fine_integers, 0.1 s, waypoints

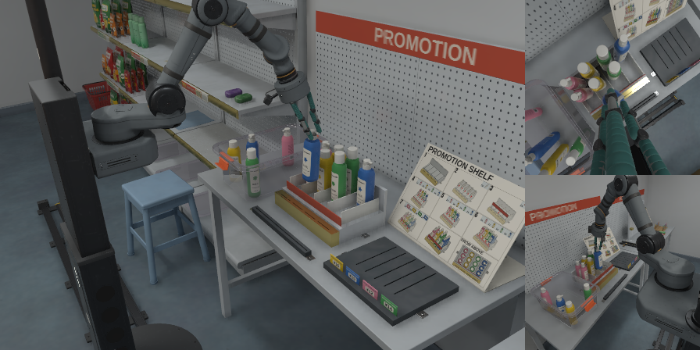R 633 -201 305, 34 -15 -93, 9 -98 19, 29. Base. Camera -271 -1465 944, 44 78 -45, 86 -51 -5
63285,-20138,30452,29246,1832,4988,2948,0,0,0

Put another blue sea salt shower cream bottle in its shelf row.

63601,-25664,29625,29178,1300,5000,114,0,-59,0
